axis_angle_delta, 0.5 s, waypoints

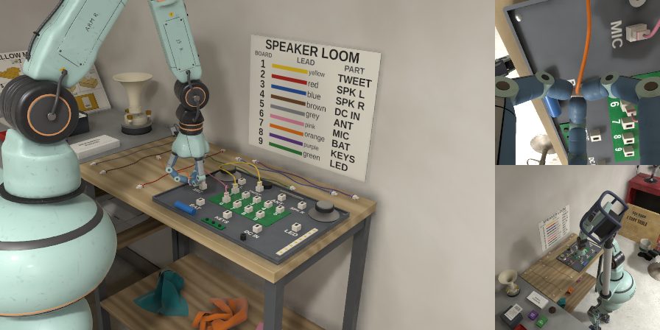R 342 -29 63, 2 8 -100, 75 -66 -4, 8, tips 0 -13 131, 11 7 131, -8 5 131. Base. Camera -412 -900 603, 69 61 -39, 67 -74 2

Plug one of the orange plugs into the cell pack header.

position: 0.6 -1.7 1.3; rotation: 0.40 -0.07 0.91 12.8; gripper: 0.0; thumb: 0.0 0.6 -0.4; index: -0.7 -0.7 -0.6; middle: 0.5 -0.4 -0.5
base: 0.0 0.0 0.0
